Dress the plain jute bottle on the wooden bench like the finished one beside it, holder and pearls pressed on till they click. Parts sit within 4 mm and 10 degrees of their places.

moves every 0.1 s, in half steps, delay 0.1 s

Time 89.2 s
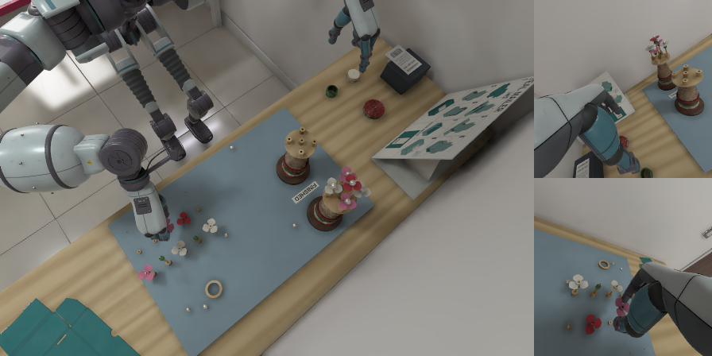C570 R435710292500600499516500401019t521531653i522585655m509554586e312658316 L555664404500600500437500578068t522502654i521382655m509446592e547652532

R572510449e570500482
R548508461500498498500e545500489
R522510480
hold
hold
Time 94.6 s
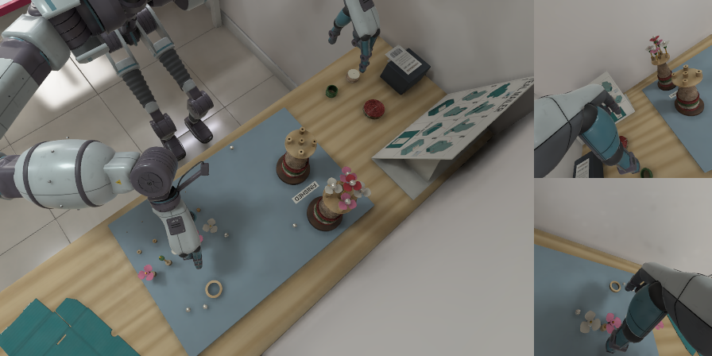C570 R454706278500600500526500403069t522497654i522620656m508554593e331655311 L554665404500600500437500578068t522502654i521382655m509446592e547653532

R536514393500474500500t500510500i500493499e525518495
R513532395498474498500t500509500i500493499e511522495
R490546402498476498500t500509496i500492500
R467560412498476498500t501510489i500490496
R454568421498476498500t502510485i501490490
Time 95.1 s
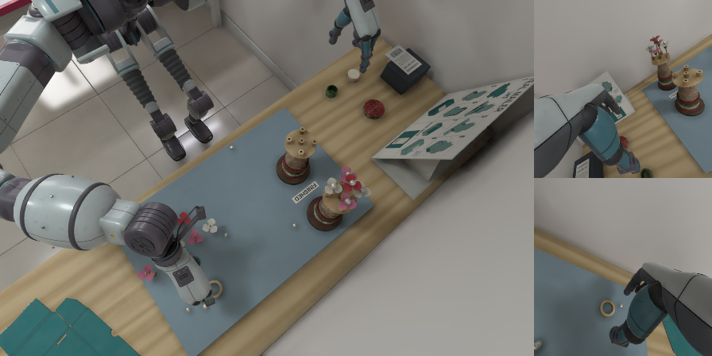C570 R458713253499600501546501411047t522513651i522607655m508554593e336658310 L555665404500600500437500578068t522502654i521382655m509446592e547653532

R448572424498476498500t502507486i502490485
R449574430500476498500t501506490i502492485e470534503
R463566450500482498500t500507494i502491490
R479552472t500507497i502491496
R493530491498498498500t500508499i501491499
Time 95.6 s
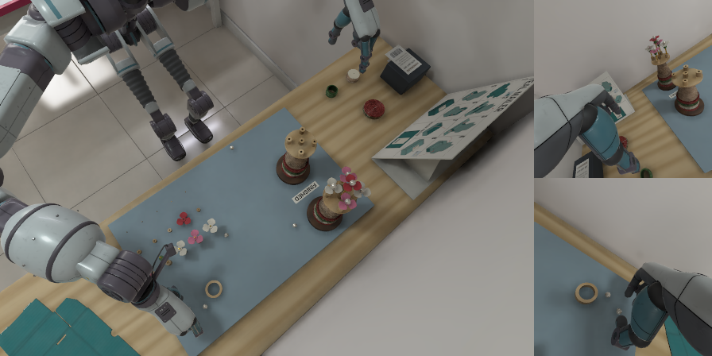C570 R447730237500600501562501422025t524526634i525590635m508554593e329667310 L554665404500600500437500578068t522502654i521382655m509446592e547654532

R498512498t500507500i500495500
Rt500503500i500497500
hold
Rt501500500
Rt500498500i500499500
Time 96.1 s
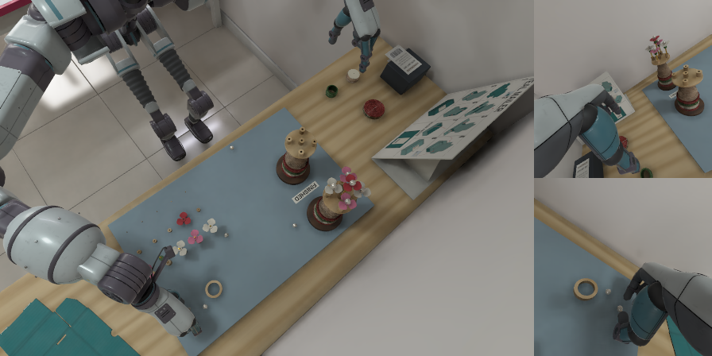C570 R447733236500600500562500422015t524533633i526582635m508554593e328669310 L554665404500600500437500578068t522502654i521382655m509446592e547653532

Rt500500499i500497499m500500497
R500506502t500502500i500499500m500501500
R500516500t500502500i500499500m500500499
R500522500t500500501i500501500m500500502
R500522500t500501500i500501500m500500501
R502516500
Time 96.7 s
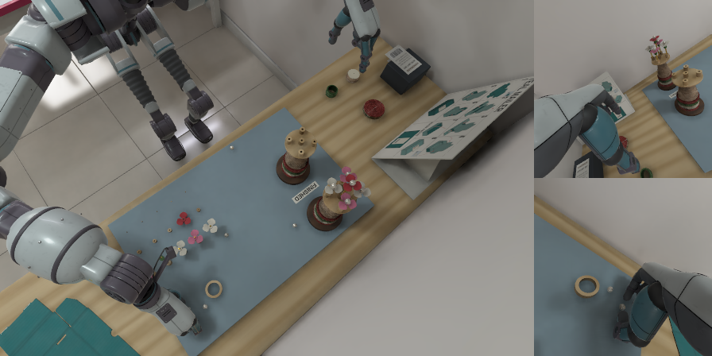C570 R447736236500600500562500422013t524534633i526581635m508554593e329670310 L554665404500600500437500578068t522502654i521382655m509446592e547653532

hold
hold
hold
hold
hold
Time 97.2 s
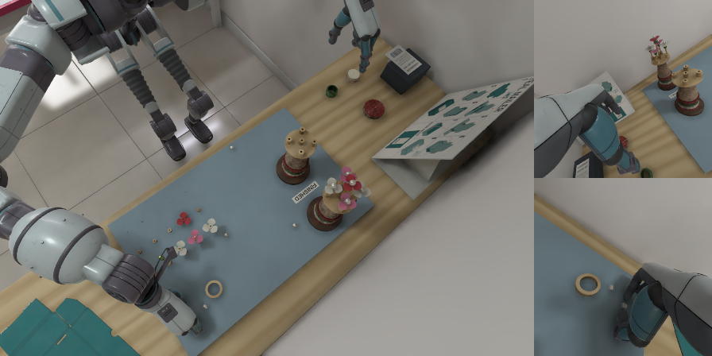C570 R447737236500600500562500422012t524535633i526581635m508554593e329671310 L554665404500600500437500578068t522502654i521382655m509446592e547653532

R500498500i500500501
R500496502t500504500i500497501
Ri500495500
Rt500504500i501495500
Ri501495500
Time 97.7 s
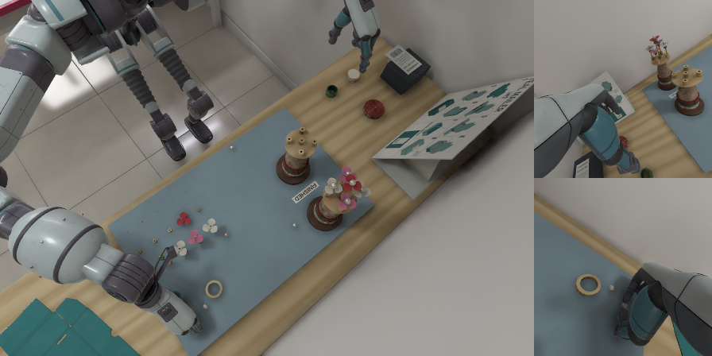C570 R447737236500600500562500422008t524538633i526578635m508554593e329671310 L555665404500600500437500578068t522502654i521382655m509446592e547653532

Ri501495500
Rt500502500i501495500
Rt500503500i500495500
Rt500504500i500495500
Rt500504500i500495500
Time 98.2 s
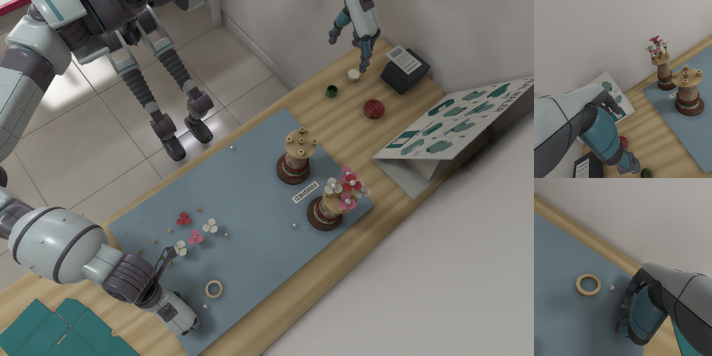C570 R447737236500600500562500422001t524541633i527571636m508554593e329671310 L554665404500600500437500578068t522502654i521382655m509446592e547653532

Rt500500499i500499499
Rt500502498i500498498m500500497
Rm500499496
R500500500t500504499i500497499
R500492500m500500496
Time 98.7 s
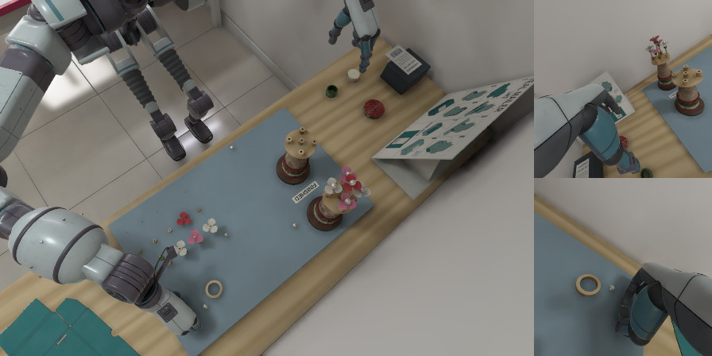C570 R447737236500600500562500422000t524542633i527569635m509554590e329671310 L554665404500600500437500578068t522502654i521382655m509446592e547653532

R500482500500498500500m500500496
R493464505500490500500i501496498m500500496e492482501
R480450514500482500500
R461436530500474500500m500501498
R443432546500468500500
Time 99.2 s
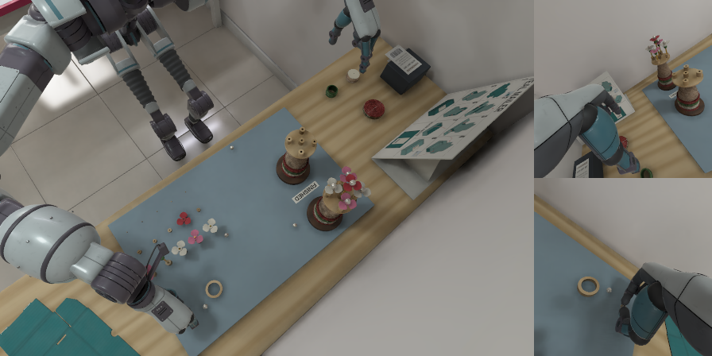C570 R444729238500600499569500427000t524543633i527569636m509554585e326668311 L555665404500600500437500578068t522502654i521382655m509446592e547654531

R434428553502464500500
R432432555502462500500e425484526
R429444559502462500500
R427462560502464500500
R440490548504472500500
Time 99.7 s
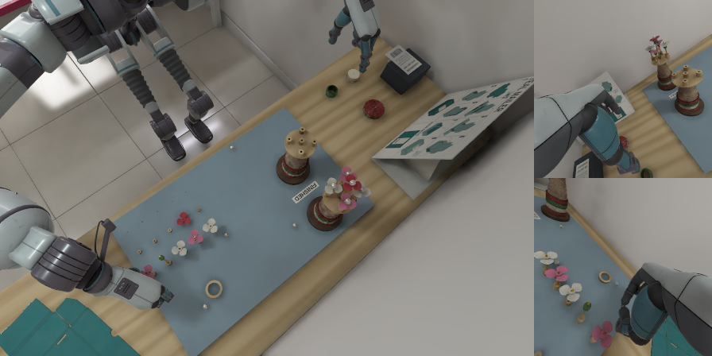C570 R428712252500600498588499452000t524542633i527569636m509555584e307665317 L555665404500600500437500578068t522502654i521382655m509446592e547653532

R460510532504480500500
R482518516504488502500
hold
hold
hold
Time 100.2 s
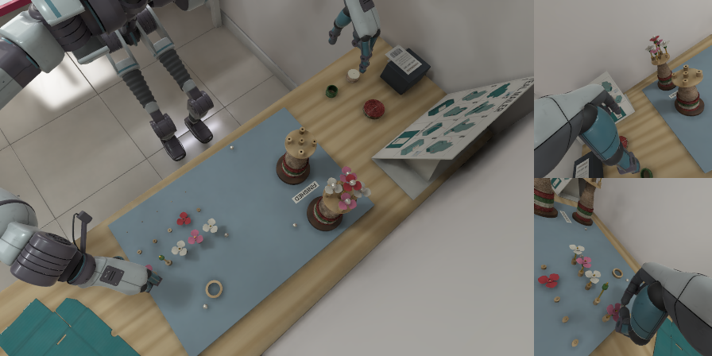C570 R421713258500600500593500464000t524543633i527569636m509555584e298667321 L555665404500600500437500578068t522502654i521382655m509446592e547653532

hold
R495508510
R494516515
R497516512
R502512502
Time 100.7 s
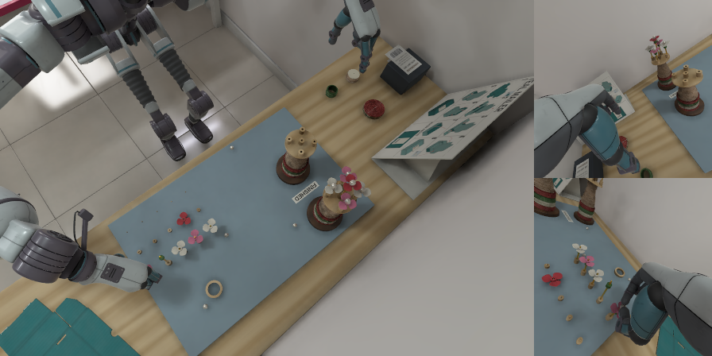C570 R420715260500600500593500463000t524543633i527569636m509555584e297668322 L554665404500600500437500578068t522502654i521382655m509446592e547653532

R505510494
R505512492
R503512492
R503510494
R502506498
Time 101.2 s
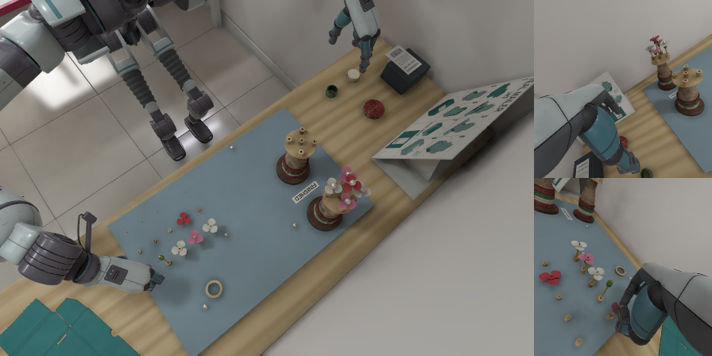C570 R421718259500600500593500463000t524542633i527569636m509555584e297669321 L555665404500600500437500578068t522502654i521382655m509446592e547653532

hold
hold
hold
R500506500
R500512500t501503499m500500499
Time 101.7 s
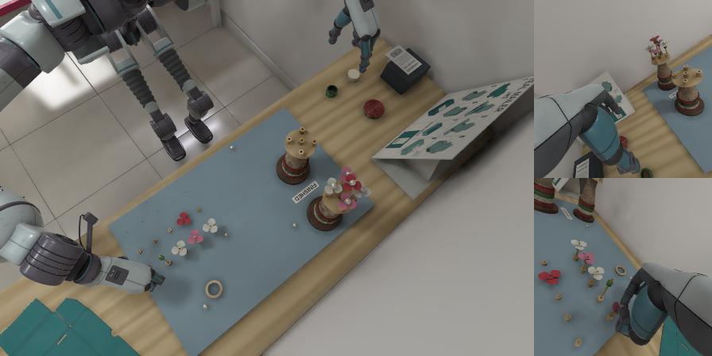C570 R421719258500600500593500463000t524542633i527569636m509555584e298669321 L554665404500600500437500578068t522502654i521382655m509446592e547653532

R500516502e500498500
R498518502e494498503
R498516500
R498516500
hold
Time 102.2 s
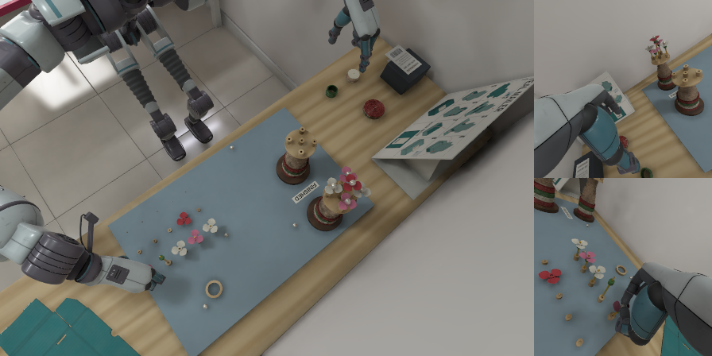C570 R421720259500600500593500463000t524543632i528569635m509555583e297669321 L554665405500600500437500578068t522502654i521382655m509446592e547654531

hold
R498514500500500500500
hold
hold
R498504498
R498492498
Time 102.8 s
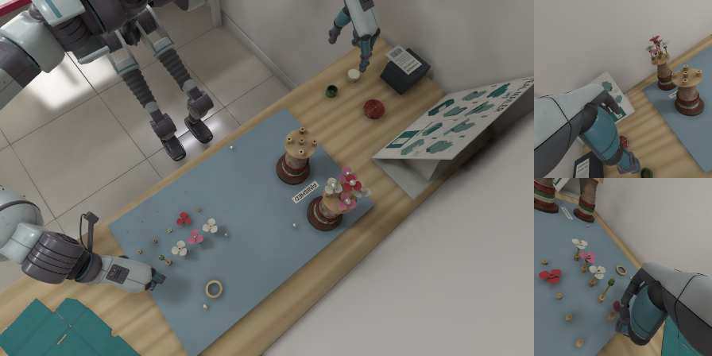C570 R421720259500600500593499463000t524543632i528569635m509555583e297669321 L554665405500600500437500578068t522502654i521382655m509446592e547654531

R500474498
R502452500
R504432502500504500500
R506420503500508500500e508472497
R512406503500514500500e513464495
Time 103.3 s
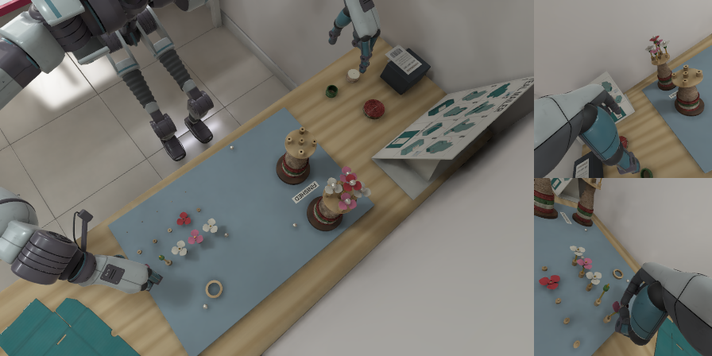C570 R421711259500600500593500463000t524542633i528569636m509555583e298667321 L554665404500600500437500578068t522502654i521382655m509446592e547654531

R519394508500520502500
R534396518500524502500
R551404528500522500500
R570428542498520500500e550462483
R583448551498518502500e560456482
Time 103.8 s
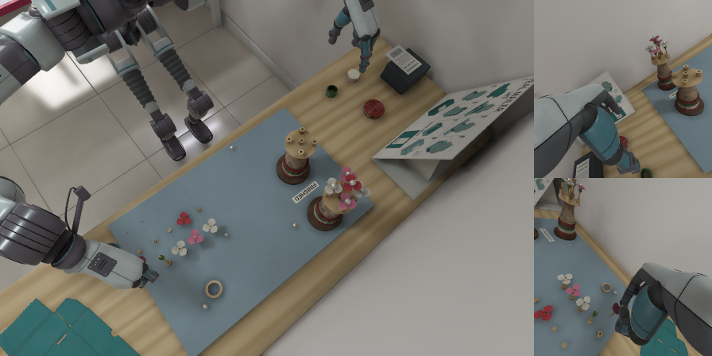C570 R428687262500600500585500448000t524542633i528569636m509555583e304658319 L554665404500600500437500578068t522502654i521382655m509446592e547653532

R592466558500518502500e568460481
R594474563500518500500e572466482
R594478564500516500500e574468484
R589474566498514500500e574464488
R587476570498510500500e578464490
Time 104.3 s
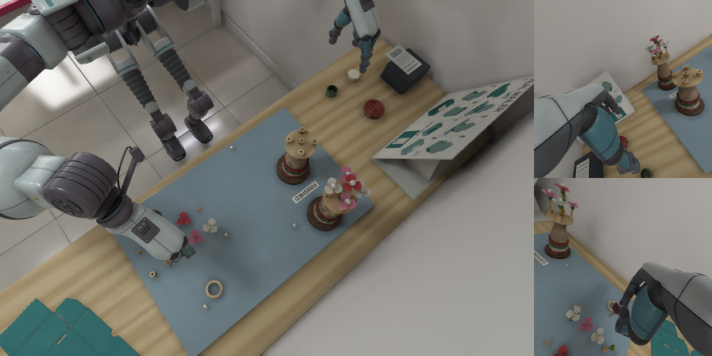C570 R451677277500600500576500435000t524542633i528569636m509555583e321649314 L555665404500600500437500578068t522502654i521382655m509446592e547653532

R587476574500508500500e577468492
R586476576500508500500e581468495
R584478576500508500500e583466499
R584478576500508500500e584464503
R582480575500506500500e588462508
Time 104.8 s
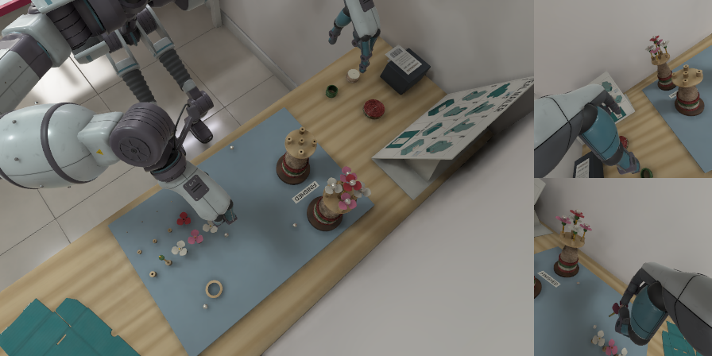C570 R473671295500600500570500429000t524542633i528569636m509555583e341640313 L554665404500600500437500578068t522502654i521382655m509446592e547653532

R584478576498506500500e589462512
R585476574498508500500e595462516
R589478572500512498500e600464521
R589478570500516498500e606462528
R589480568500518500500e611464534
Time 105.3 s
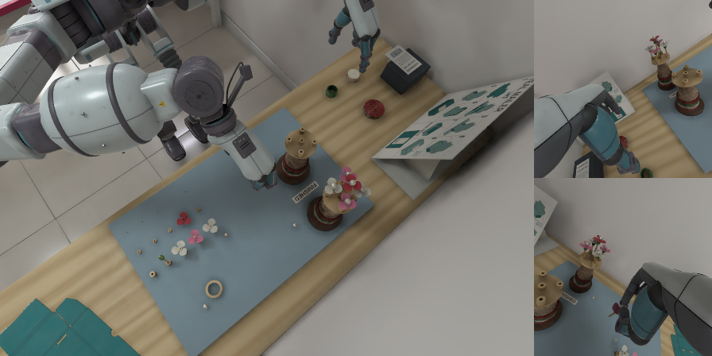C570 R495665314500600500565500424000t524542633i528569636m509555583e365630316 L554665404500600500437500578068t522502654i521382655m509446592e547653531

R591478568498518500500e614462543
R593480566498520500500e611466548
R588484562498518498500e605472550
R563504545498512498500
R537524526500506500500
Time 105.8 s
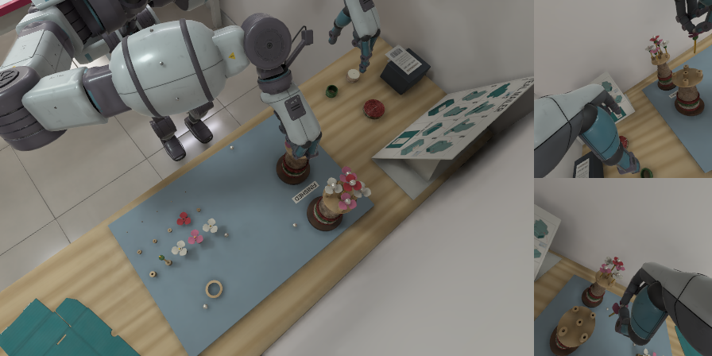C570 R518660331500600500551500414000t524542633i528569636m509555583e392622327 L555665404500600500437500578068t522502654i521382655m509446592e547653531

R513526507500502500500
hold
R498500500
hold
hold
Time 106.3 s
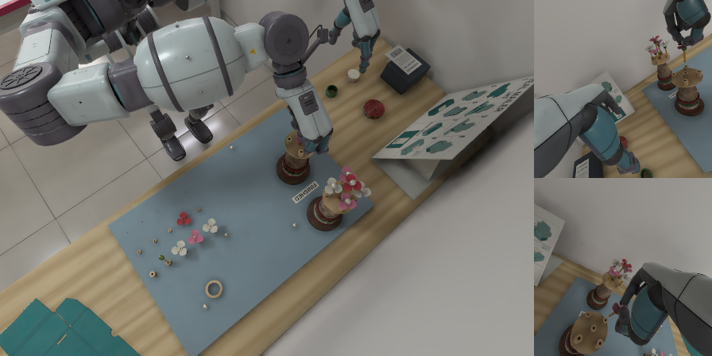C570 R523664334500600500549500413000t524542633i528569636m509555583e398623329 L554665404500600500437500578068t522502654i521382655m509446592e547653531

hold
hold
hold
hold
hold
R500502504
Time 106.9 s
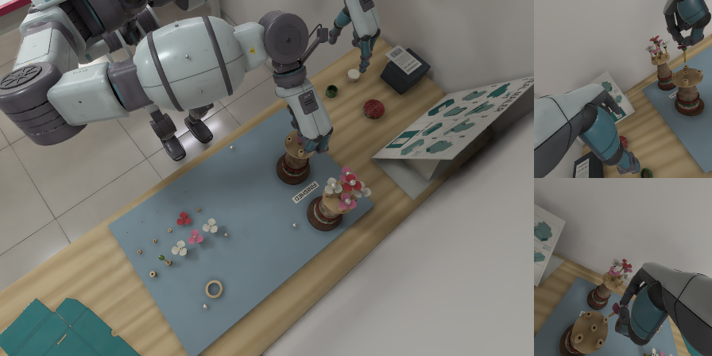C570 R523664334500600500549500413000t524542633i528569636m509555583e398623329 L554665404500600500437500578068t522502654i521382655m509446592e547653532

R499506506
R499506508
R497506508
R497506508
R497508506
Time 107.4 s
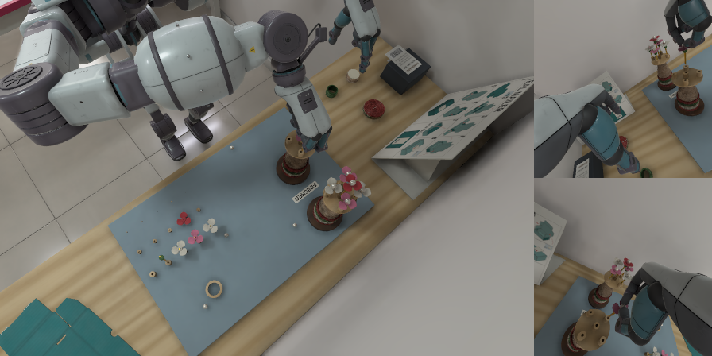C570 R523665336500600500549500413000t524542633i528569636m509555583e398623329 L555665404500600500437500578068t522502654i521382655m509446592e547653532

R500508502
R500510496
R501510494
R499512494500502500500
R498510496500506500500
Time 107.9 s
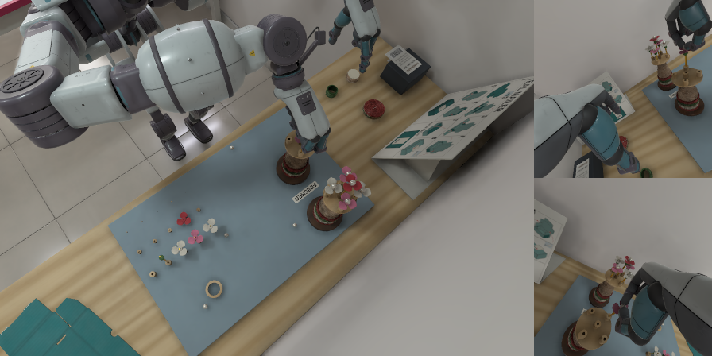C570 R522667336500600500549500413000t524542633i528569636m509555583e398624328 L555665404500600500437500578068t522502654i521382655m509446592e547653532

R500510498500512500500
R502510500500516500500e515494510
R502512500500518500500e513494509
R502510500500518500500e515496510
R500512500498516500500e515496510
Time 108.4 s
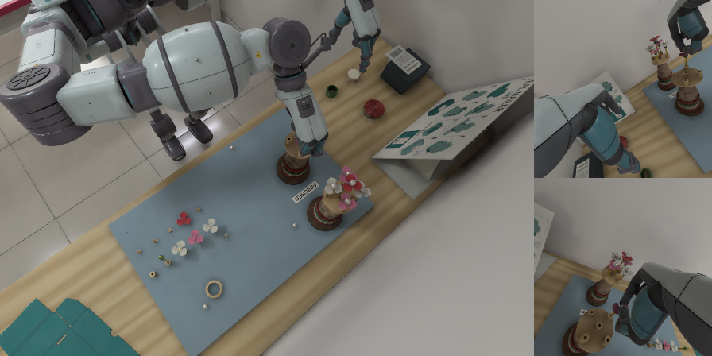C570 R522670336500600500538500408000t524542633i527569636m509555583e400624329 L555665404500600500437500578068t522502654i521382655m509446592e547653532

R500510500498516500500
R500508500500514500500
R500506500
R500500500500500500500
R500500500500496500500
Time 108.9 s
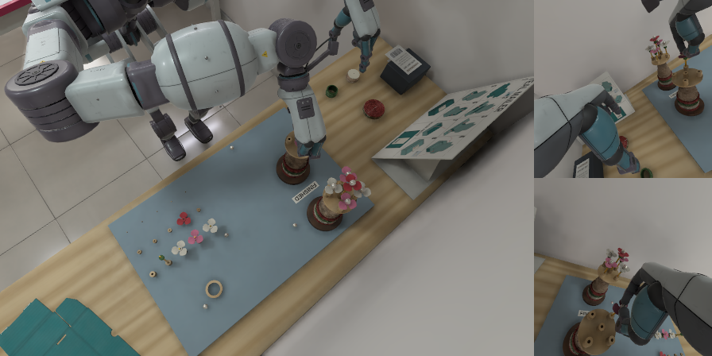C570 R522671336500600500528500404000t524542633i528569636m509555583e403624331 L554665404500600500437500578068t522502654i521382655m509446592e547653531

hold
hold
hold
hold
R500500500500498502500
R502500500
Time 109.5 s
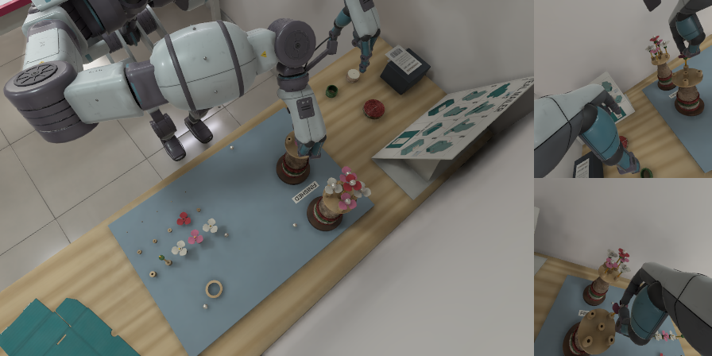C570 R523671336500600500530500405000t524542633i527569636m509555583e403624330 L554665404500600500437500578068t522502654i521382655m509446592e547653532

R502502500500498500500
R502502500
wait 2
Rt500501500i500498499
Rt501500500i500499500
Rt500499500i500501500
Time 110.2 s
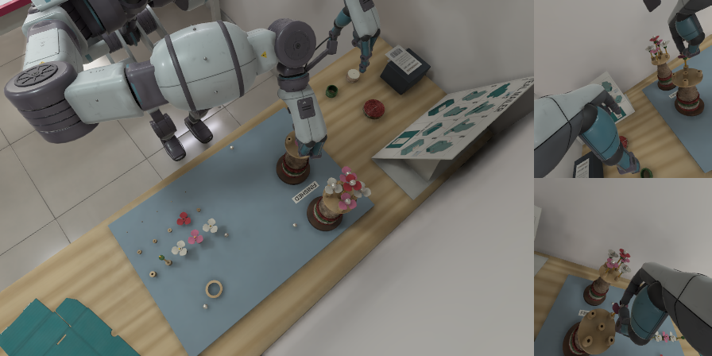C570 R523671336500600500531500405000t524542633i527569636m509555583e403624330 L554665404500600500437500578068t522502654i521382655m509446592e547653531

Rt500499500
Rt500499500i500502500
Rt500498500i500502500
Rt500494500i499506500m500500501
R500496500t500492500i499510499m500500505
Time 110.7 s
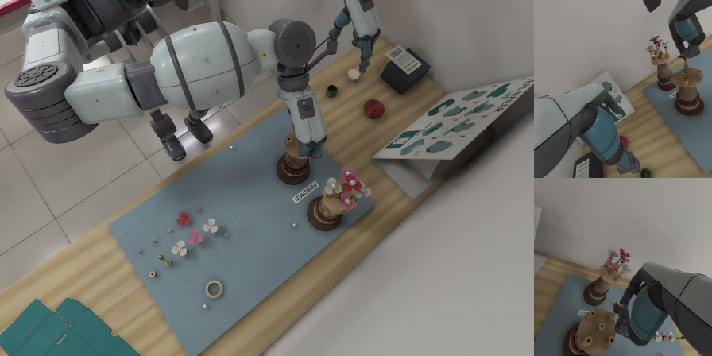C570 R523671336500600500531500405002t524541633i527571636m509555583e403624330 L554665404500600500437500578068t522502654i521382655m509446592e547653531

R500474500500498500500i499509499m500500507
R498454498500496500500t500498500m500500507
R486458478500492500500t500501500m500500505
R471482455500488500500e454502477
R457518429500484500500e436520461
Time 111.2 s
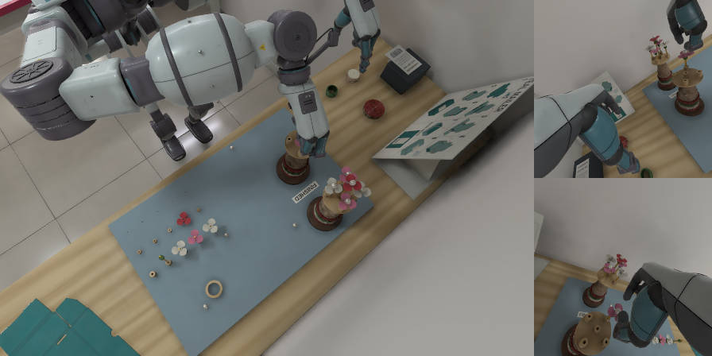C570 R522665335500600500534500406013t524534633i526581635m509554591e401622330 L555665404500600500437500578068t522502654i521382655m509446592e547653531

R451542418500482500500m500500501e425532454
R449558416502482500500e425546452
R451558418502484500500e422548455
R450558420500484500500e426544462
R451556418500484500500e425544466
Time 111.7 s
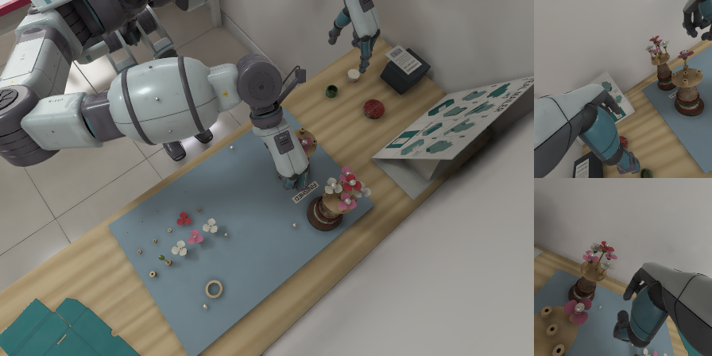C570 R510674315500600500547500412013t524535633i526582635m509554593e384630320 L554665404500600500437500578068t522502654i521382655m509446592e547654531

R449556418500482498500e425544470
R449558416502482498500
R451556416500484500500
R451556418500484500500
R452556420500484500500e437542485
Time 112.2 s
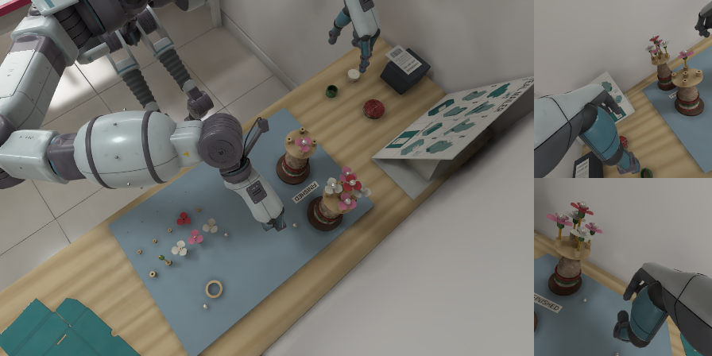C570 R497689294500600500560500420013t524535633i526582635m509554593e366642312 L554665404500600500437500578068t522502654i521382655m509446592e547654532

R451558418500484498500e441540488
R451556418500484498500e443542490
R449558416500482500500e449542490
R451558416500482500500e456544493
R451556418500484500500e458542495
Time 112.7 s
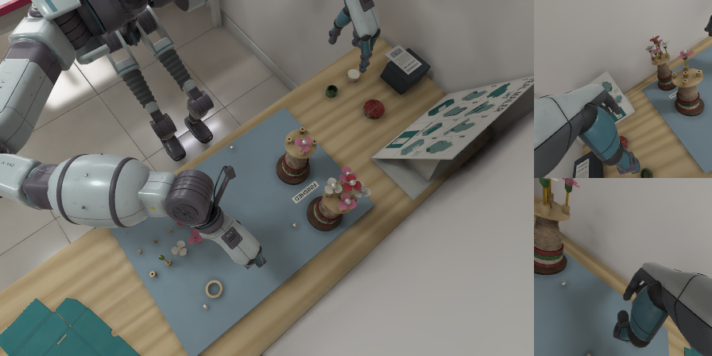C570 R484703273500600500571500430013t524535633i526582635m509554593e351653309 L554665404500600500437500578068t522502654i521382655m509446592e547654531

R451558418500484500500e466538496
R451556418500484498500e470538497
R453556416500484498500e478536498
R451556418500484500500
R453554418500484500500
